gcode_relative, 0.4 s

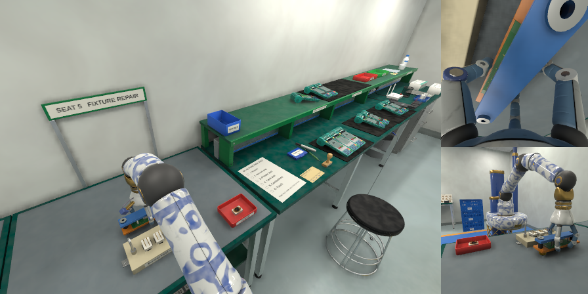R 645 23 28, 1 0 -100, 100 1 1, 67, tips 0 -47 146, 32 21 146, -33 21 146. Base. Camera 13 99 723, 68 -49 -54, -58 -81 0

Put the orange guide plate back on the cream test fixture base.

G91 G1 X-0.6 Y-0.4 Z34.1 A0.0 B0.0 C0.0 S52.0
M100 (index) 2.5 -1.3 0.0
M100 (middle) -2.5 -1.0 -0.6
